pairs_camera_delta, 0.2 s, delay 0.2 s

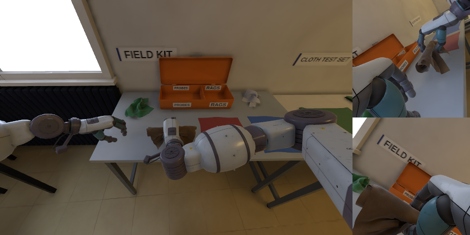R -29 67 651, 0 17 99, -1 -99 16, 13, tips 22 42 151, 30 76 154, 6 76 153. L -282 89 618, 25 55 80, -75 63 -20, 30, tips 22 -33 153, 30 -84 154, 6 -84 155. Base. Head 0 45. Camera 1446, 0 -71 -71

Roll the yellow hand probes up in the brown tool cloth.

R: position x=+0 y=-9 z=-16 rotation rx=+12.7 ry=-0.2 rz=+0.1 grip=-13 thumb thumb_x=+1 thumb_y=+6 thumb_z=-2 index index_x=+0 index_y=-4 index_z=-1 middle middle_x=+0 middle_y=-1 middle_z=+0 | L: position x=-2 y=-6 z=+0 rotation rx=+1.8 ry=+2.3 rz=-1.3 grip=-1 thumb thumb_x=+0 thumb_y=+0 thumb_z=+0 index index_x=+0 index_y=+0 index_z=+0 | base forward=+0 left=+0 turn_left=+0.0
